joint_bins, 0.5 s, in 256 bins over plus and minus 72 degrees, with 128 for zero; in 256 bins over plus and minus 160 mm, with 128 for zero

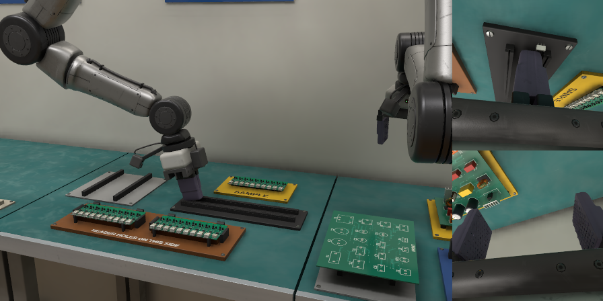R joints -31 4 -3 138 -1 -99 20, 215 -239 953, 13 -4 -99, 26 97 0, 94. L joints 3 52 -83 119 12 -53 -10, 100 182 825, -1 -26 -97, 100 -1 0, 0. Torso joints 540. Base. Camera -724 -172 1186, 91 31 -28, 32 -95 0

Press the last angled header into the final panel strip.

128 128 128 128 128 128 128 255 128 129 128 128 128 129 128 0 128 128 128 128
